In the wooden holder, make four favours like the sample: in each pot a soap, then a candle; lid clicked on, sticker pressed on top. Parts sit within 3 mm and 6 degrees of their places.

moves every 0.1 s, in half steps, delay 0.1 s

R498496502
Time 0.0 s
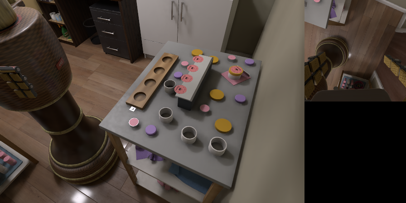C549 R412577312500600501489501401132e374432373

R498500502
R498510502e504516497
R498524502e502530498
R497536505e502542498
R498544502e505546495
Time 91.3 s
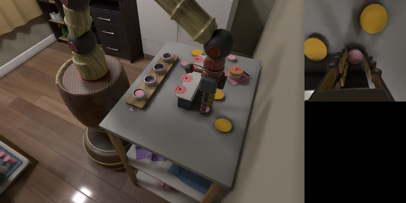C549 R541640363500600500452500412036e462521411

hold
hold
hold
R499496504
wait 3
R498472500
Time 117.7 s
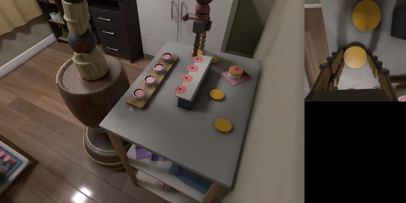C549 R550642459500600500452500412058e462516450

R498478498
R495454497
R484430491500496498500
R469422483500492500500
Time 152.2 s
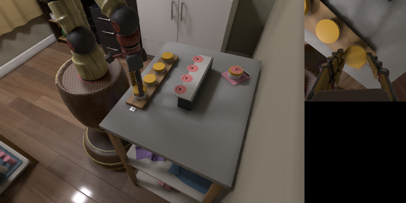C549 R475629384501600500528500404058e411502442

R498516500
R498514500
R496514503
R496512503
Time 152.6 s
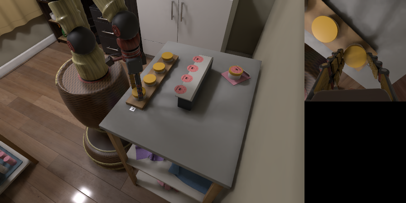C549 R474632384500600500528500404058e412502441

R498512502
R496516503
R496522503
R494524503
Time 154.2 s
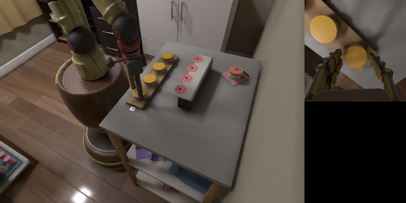C549 R474634384500600500528500404068e413503440

R502454500500498500480
R516442499495490497500
R534442498493480495500
R554458496489468494500
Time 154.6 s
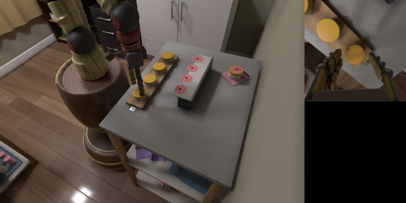C549 R478624384502600497535497406068e409501444

R570478495484460491500
R577488496482456489500
R577486496481454487500
R576486494483454485500
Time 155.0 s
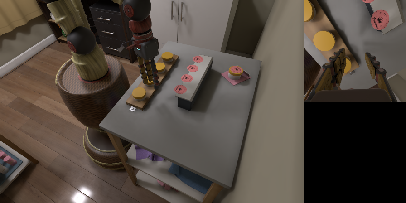C549 R491620383509599488558485420048e410501443

R576488494485454484500
R572488495487458484500
R562490497489462486500
R544492498494472487500
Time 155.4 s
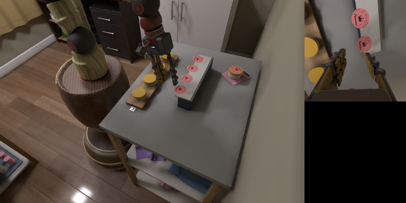C549 R509618382524595483579470447048e414502441

R528492497496482491500
R512494498497492494500
hold
hold
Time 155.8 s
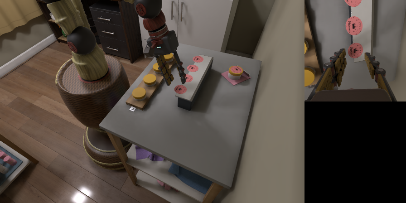C549 R513618382530594483582466454048e415502441

hold
R502512498
R508526497
R509534496500498500500
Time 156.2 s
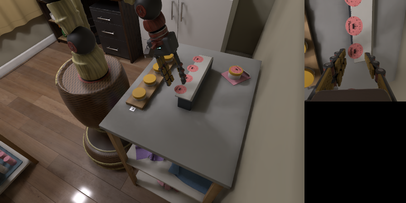C549 R514621381530594483582466454048e417502439

R509532496
R508528497
R508522497
R505504495
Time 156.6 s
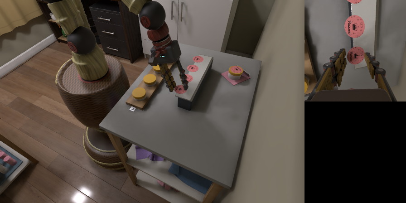C549 R516627381530594483582466455048e421504437

R504488497
R502480498
R502482500
R502486498
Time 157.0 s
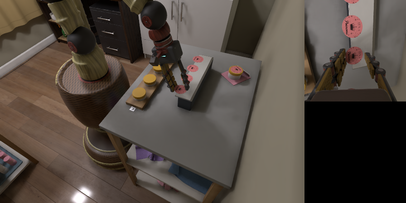C549 R517625380530594483582466455048e421504437

R504488497500500500491
R505488495
R506490497500500500482
hold
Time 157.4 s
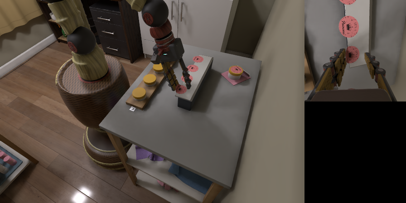C549 R518623379530594483582466455048e422503436

R498498500500500500473
R494498501
R491500504500500500472
R489502506
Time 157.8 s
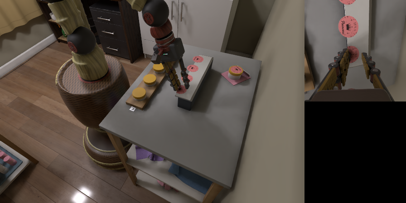C549 R518623379530594483582466455024e421503437

R489504506
R485508509
R481510509
R485506507
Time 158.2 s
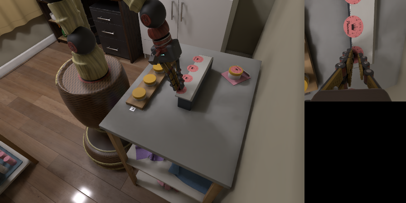C549 R515625381530594483583466455013e420503438

hold
hold
R500498500500500500488
hold
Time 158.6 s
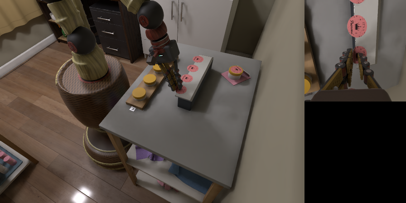C549 R514626381530594483582466455013e419503438

hold
hold
hold
hold
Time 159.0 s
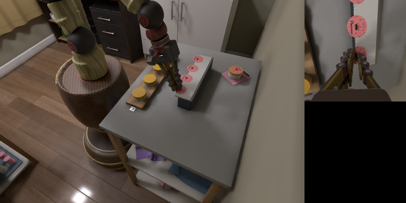C549 R514626381530594483582466455007e419503438

hold
hold
hold
hold
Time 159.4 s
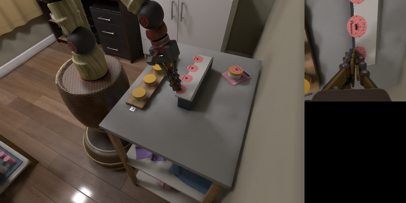C549 R514626381530594483582466455000e419503438

hold
R498494500
R496492501
R496490501
R496490501
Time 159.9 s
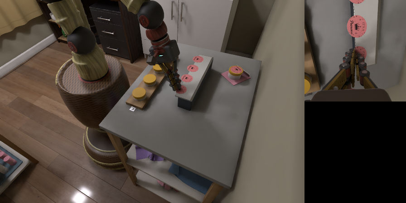C549 R514626381530594483583466455000e419503438

R496492503
hold
hold
hold
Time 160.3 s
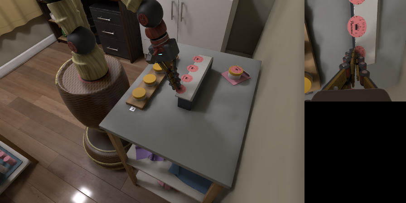C549 R514625382530594483582466455000e419503438

R496474499
R488452500
R462450503502500502500
R432468504505500505500
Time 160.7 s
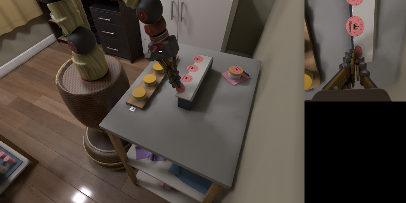C549 R512619382530594483582466455000e413502441

R407486503506500509500
R391500503506500511500
R385512505504500513500
R389518504504500513500
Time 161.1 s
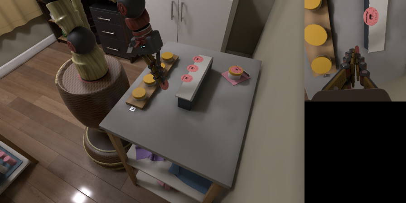C549 R496617382526596487584471454000e405501447

R409516504504502511500
R434514504504502509500
R462518503
R482524501
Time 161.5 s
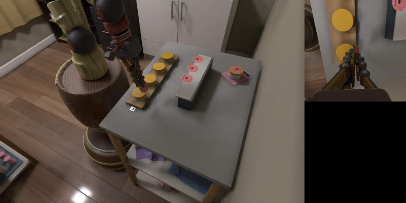C549 R477620384520598490585478453000e399502454

R488528502503500508500
R489526504509500515500
R489522504511500518500
R491516504511500518500
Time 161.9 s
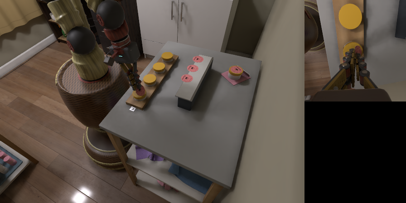C549 R474626384512599494587487452000e404502449

R492510503509500517500
R496506503506500513500
R498502500503500508500
R498500500
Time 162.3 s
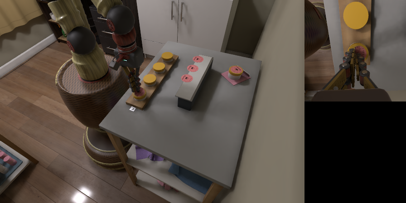C549 R473628385501600499587499451000e409502444

hold
hold
hold
R500500502
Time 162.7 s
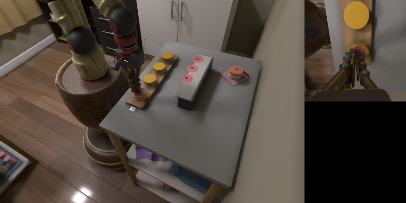C549 R473629385500600500587500451000e410502443

R500504502
R500506500
R498508500
R498506500
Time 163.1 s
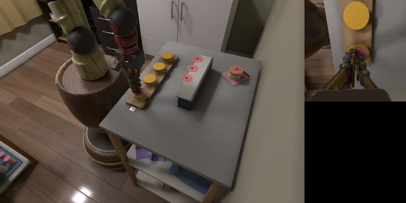C549 R473630385500600500587500451000e410502443

R498506500
hold
hold
R498500500
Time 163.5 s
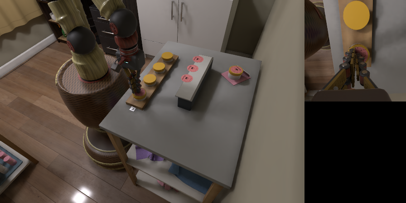C549 R473631385500600500587500451000e411502443

R498498500500498500524
hold
R498498500500500500500
hold
hold
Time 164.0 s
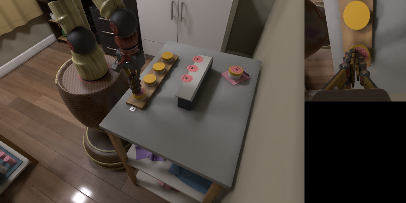C549 R473631385500600500588500452000e410502443

hold
hold
hold
hold
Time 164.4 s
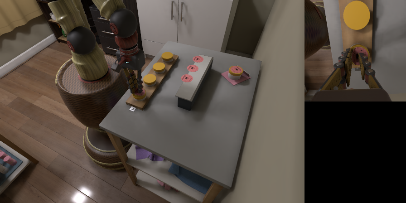C549 R473631385500600500588500452026e410502443

hold
hold
R492496503
R485496507
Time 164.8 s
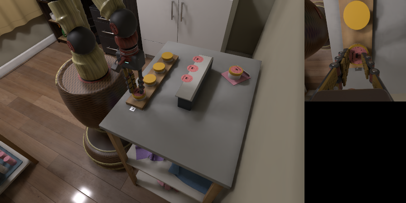C549 R473631385500600500588500452030e410502443

R483496509
R485498509
hold
R496502501
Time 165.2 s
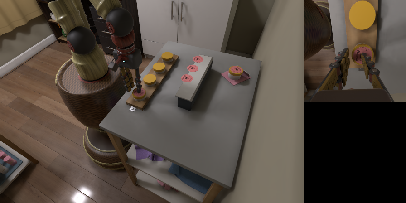C549 R470631387500600500588500452030e408502445

R498504498
R498504500
hold
R496502501
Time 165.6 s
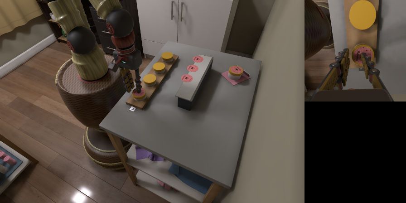C549 R470631387500600500588500452030e408502445

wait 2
R498496500
R500492498
R511490494
R520492488
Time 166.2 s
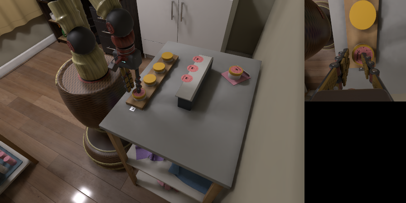C549 R470631386500600500588500452030e409502444

R524498486
R520502488
R511506494
R502508498
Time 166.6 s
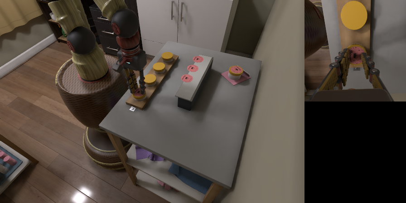C549 R475631384500600500588500452030e413502441

R496506501
R496506499
R495504497
R495500495
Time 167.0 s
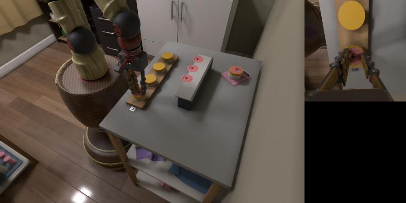C549 R475631384500600500588500452030e413502440

R495494497
R498486498500500500518
R507470503500500498500
R522458508497500496500
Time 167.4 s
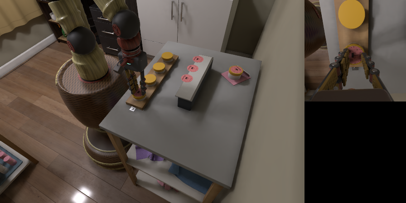C549 R475630383500600500587500452030e412502441

R552460517494500489500
R580468526491500483500
R597474531491500481500
R602476534490500479500
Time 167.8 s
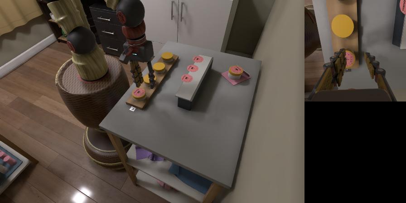C549 R488622387508600495587491452048e410501443

R604480534490500477500
R602484534490500477500
R597486531492498479500
R586488527493498481500
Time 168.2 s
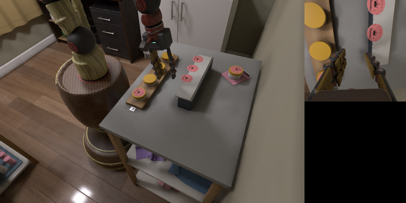C549 R509619394521597487585475453048e414502442

R563490521494500487500
R539494513496500491500
R517496505
R504498501
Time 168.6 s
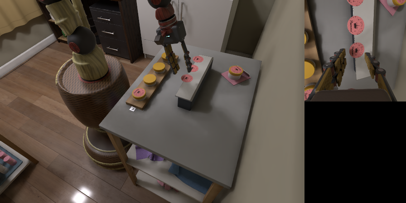C549 R521618398528594483583467455048e416502441

hold
hold
R500510498
R503524495
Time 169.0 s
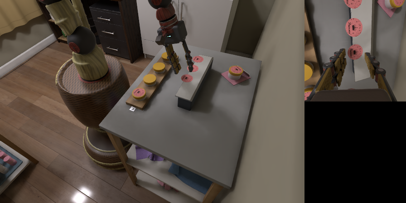C549 R522619398530594484582466455048e417502441

R505534493
R507532493500500498500
R507528493
R507520495
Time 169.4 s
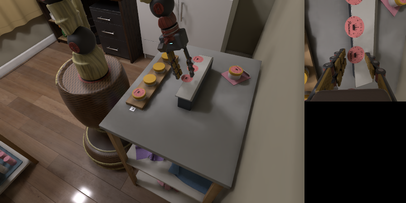C549 R524625397530594484582466455048e421503440

R505504495
R504490497
R502482498
R502482498
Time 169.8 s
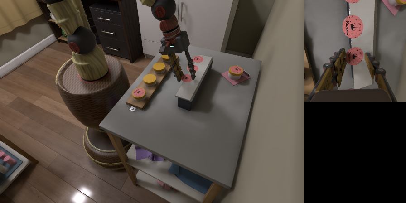C549 R525626396530594484582466455048e423504439

R502484498
R504488497500500500491
R505490495
R505490495500500500482
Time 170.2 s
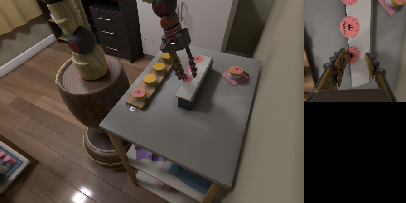C549 R526623395530594484582466455048e423503439

hold
R498496500500500500475
R494498501
R491500504500500500481
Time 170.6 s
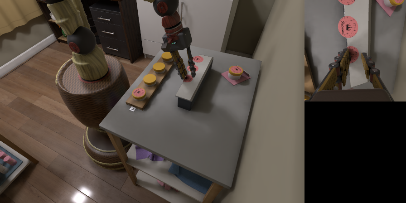C549 R526623395530594484582466455023e423503439

R489502504
R489504506
R485508507
R481512509
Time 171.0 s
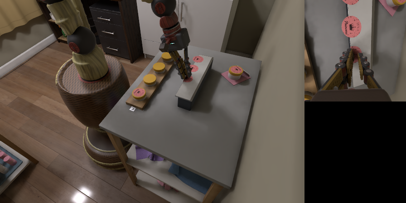C549 R524624396530594484582466455012e422503439

R485508507
hold
hold
R500498500500500500488
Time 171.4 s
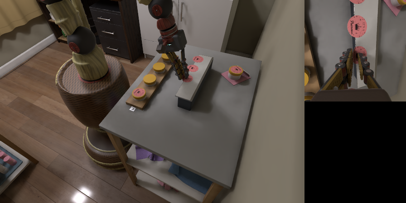C549 R523626397530594484582466455012e421503440

hold
hold
R498496498
hold
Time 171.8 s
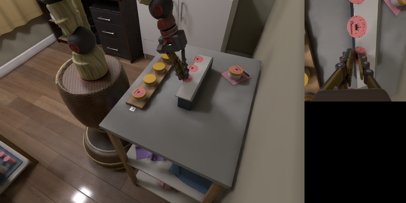C549 R523626397530594483582466455009e421503440

hold
hold
hold
hold
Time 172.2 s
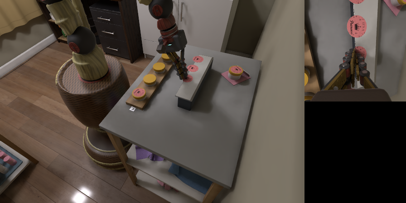C549 R523626397530594483582466455000e421503440

hold
R498496500
R498494500
R496492501
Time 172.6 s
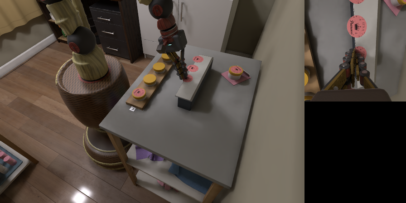C549 R523626397530594483582466455000e421503440

R496490501
R496488501
R496492501
hold
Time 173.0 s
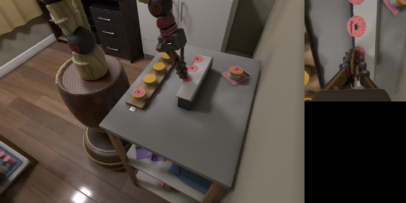C549 R522624397530594483582466455000e420503440

hold
hold
R496476501
R490454502
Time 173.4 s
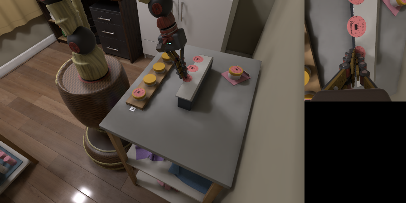C549 R522623397530594483582466455000e419503440

R467450506502500502500
R439466511503500506500
R413484516506500509500
R398500518506500511500
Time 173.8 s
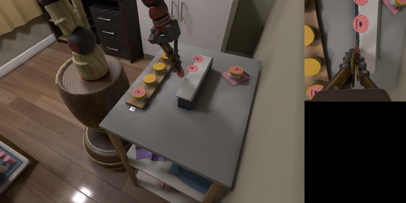C549 R514616399528595485583468455000e411501443

R392512520506500513500e438508529
R398518518506500513500e444510528
R417516515504500511500
R439512511503502508500
